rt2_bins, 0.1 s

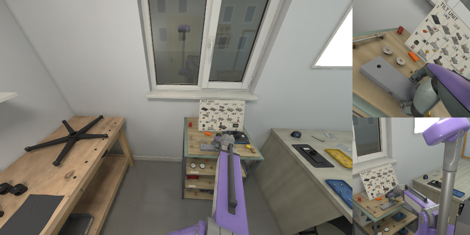R 584 -305 39, 0 -1 -100, 96 -29 0, 47, tips 16 16 122, 24 78 123, 7 78 123, -8 30 74, -17 31 65. Base. Camera 41 150 798, 79 -18 -59, -23 -97 0

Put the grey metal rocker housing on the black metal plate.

0 128 127 133 128 128 128 166 128 128 128 128 128 128 128 128 128 128 128 128 128 127 127 128 128 128
